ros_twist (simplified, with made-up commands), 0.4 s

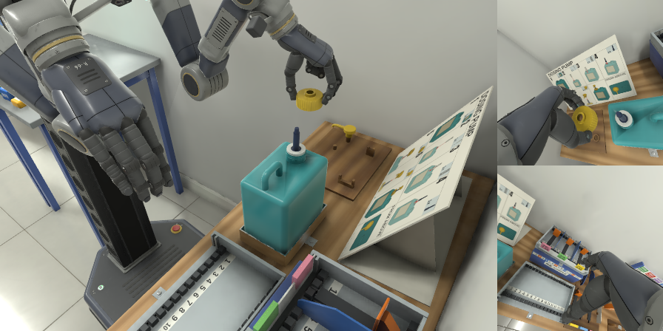R 517 -152 397, 0 0 -100, 100 0 0, 96, tips 15 -12 123, 21 106 124, 4 106 125, -13 107 122, -28 104 102. L 514 247 305, 1 1 -100, -87 -49 -1, 47, tips 15 -15 125, 24 -77 125, 6 -76 125, -10 -42 56, -22 -42 51. Base. Camera 878 -307 694, -53 53 -66, 74 67 -5

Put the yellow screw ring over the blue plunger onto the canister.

right_twist: {linear: {x: 0.000, y: -0.001, z: 0.000}, angular: {x: 0.00, y: 0.00, z: 0.00}}
right_gripper: {position: 0.096}
right_thumb: {thumb_x: 0.000, thumb_y: 0.000, thumb_z: 0.000}
right_index: {index_x: 0.000, index_y: 0.000, index_z: 0.000}
right_middle: {middle_x: 0.000, middle_y: 0.000, middle_z: 0.000}
right_ring: {ring_x: 0.000, ring_y: 0.000, ring_z: 0.000}
right_little: {little_x: 0.000, little_y: 0.000, little_z: 0.000}
left_twist: {linear: {x: 0.038, y: -0.152, z: 0.004}, angular: {x: 0.00, y: 0.01, z: 0.24}}
left_gripper: {position: 0.032}
left_thumb: {thumb_x: 0.004, thumb_y: 0.000, thumb_z: 0.000}
left_index: {index_x: 0.000, index_y: 0.000, index_z: 0.000}
left_middle: {middle_x: 0.000, middle_y: 0.000, middle_z: 0.000}
left_ring: {ring_x: 0.001, ring_y: -0.004, ring_z: -0.004}
left_little: {little_x: 0.000, little_y: 0.000, little_z: 0.000}
cmd_vel: {linear: {x: 0.000, y: 0.000}, angular: {z: 0.000}}
